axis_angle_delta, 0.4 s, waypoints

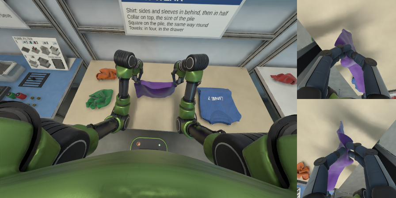R 518 -159 1097, 0 1 -100, -87 -50 0, 1, tips 0 -10 145, 12 7 146, -12 8 146. L 519 94 1098, -1 0 -100, 86 -50 -1, 0, tips 0 5 144, 12 3 143, -12 -6 146. Base. Head 3 63. Camera 97 3 1645, 45 2 -89, 5 -100 0

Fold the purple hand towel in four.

right position: 1.7 -0.1 -3.2; rotation: 0.07 -1.00 -0.06 0.1; gripper: 0.0; thumb: 0.0 3.3 -2.2; index: 0.0 -2.6 -1.5; middle: 0.0 -2.5 -1.3
left position: 1.6 0.1 -3.3; thumb: 0.0 -3.1 -2.2; index: 0.0 1.9 -1.2; middle: 0.0 2.7 -1.5
base: 0.0 0.0 0.0
